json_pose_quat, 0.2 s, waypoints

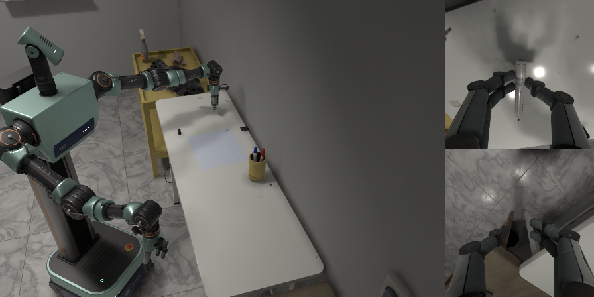R 655 -238 912, 0 0 -100, 0 100 0, 33, tips 0 -26 146, 12 24 147, -12 24 147. L 370 785 887, 0 0 -100, 41 -91 0, 12, tips 0 15 145, 12 -14 146, -12 -13 146. Camera 1213 -850 2046, -34 70 -62, 90 44 0
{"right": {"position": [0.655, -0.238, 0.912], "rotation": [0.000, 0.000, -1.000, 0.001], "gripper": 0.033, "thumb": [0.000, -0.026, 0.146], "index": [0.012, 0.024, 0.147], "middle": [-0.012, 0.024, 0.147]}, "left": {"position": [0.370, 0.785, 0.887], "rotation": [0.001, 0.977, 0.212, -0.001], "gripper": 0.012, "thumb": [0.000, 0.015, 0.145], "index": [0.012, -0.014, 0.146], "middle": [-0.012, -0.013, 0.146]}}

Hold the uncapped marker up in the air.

{"right": {"position": [0.655, -0.238, 0.935]}, "left": {"position": [0.371, 0.785, 0.910], "rotation": [0.002, 0.977, 0.212, -0.001], "gripper": 0.000, "thumb": [0.000, 0.003, 0.140], "index": [0.012, -0.006, 0.143], "middle": [-0.012, -0.005, 0.143]}}
